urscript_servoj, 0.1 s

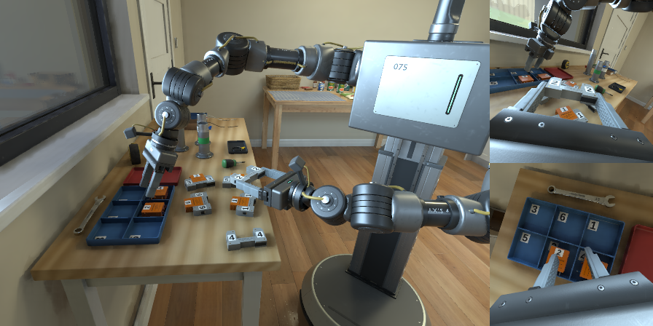R joints 100 41 -122 65 -51 0 -46, 707 -481 63, 41 -12 -90, -27 -96 1, 50. L joints 53 -2 -63 67 -31 16 -139, 541 -248 114, 0 -100 -6, -100 0 -1, 89. Torso joints 719. Camera 1023 124 445, -69 -58 -43, -65 76 3
servoj([1.7455, 0.7158, -2.1342, 1.1378, -0.8904, -0.0018, -0.8074]) # right
rq_move(140) # right
servoj([0.9330, -0.0401, -1.1001, 1.1611, -0.5384, 0.2812, -2.4181]) # left
rq_move(49) # left
set_torso([0.719])

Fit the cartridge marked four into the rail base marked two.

servoj([1.7664, 0.7804, -2.1567, 1.1876, -0.8267, 0.0510, -0.9847]) # right
rq_move(71) # left
